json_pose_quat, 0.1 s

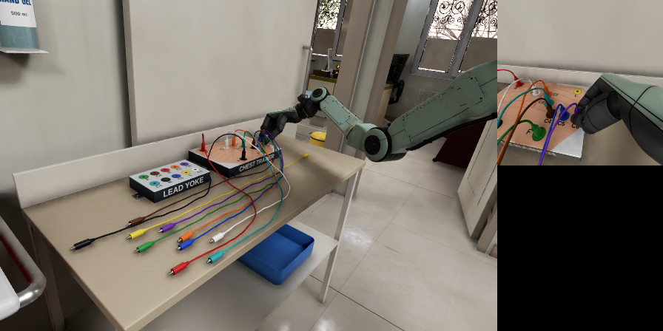R 787 68 57, -10 56 -82, 98 20 1, 0, tips 24 44 148, 23 69 151, 8 54 76, -14 51 68. Base. Camera -113 749 424, 76 -52 -40, -53 -85 9
{"arm": {"position": [0.787, 0.068, 0.057], "rotation": [0.228, -0.603, -0.739, -0.196], "gripper": 0.000, "thumb": [0.024, 0.044, 0.148], "index": [0.023, 0.069, 0.151], "middle": [0.008, 0.054, 0.076], "ring": [-0.014, 0.051, 0.068]}, "base": [0.000, 0.000, 0.000]}

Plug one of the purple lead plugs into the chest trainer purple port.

{"arm": {"position": [0.784, 0.069, 0.048], "rotation": [0.232, -0.604, -0.739, -0.189], "thumb": [0.026, 0.078, 0.131], "index": [0.029, 0.032, 0.132]}}
